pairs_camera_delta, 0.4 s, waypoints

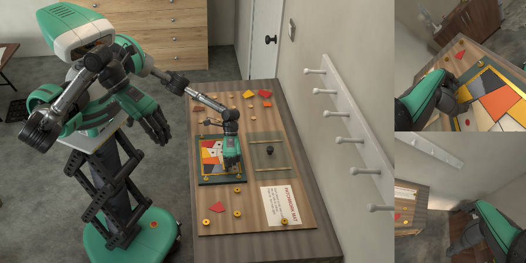R -127 -5 1041, 3 75 66, 88 29 -38, 96, tips 15 -12 123, 21 106 124, 4 106 125, -13 107 122, -28 104 102. L 129 145 1738, 3 74 67, 4 -67 74, 26, tips 15 -18 124, 15 -75 125, 6 -43 71, -10 -40 63, -21 -40 57. Base. Camera 1319, -4 -75 -66

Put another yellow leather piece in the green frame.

R: position x=+0 y=+0 z=+0 | L: position x=+4 y=+5 z=+5 rotation rx=-0.5 ry=-0.5 rz=-0.2 grip=-2 thumb thumb_x=+0 thumb_y=-1 thumb_z=+1 index index_x=+0 index_y=+2 index_z=+0 middle middle_x=+0 middle_y=+0 middle_z=+1 ring ring_x=+0 ring_y=+0 ring_z=+0 little little_x=+0 little_y=+0 little_z=+0 | base forward=+0 left=+0 turn_left=+0.0
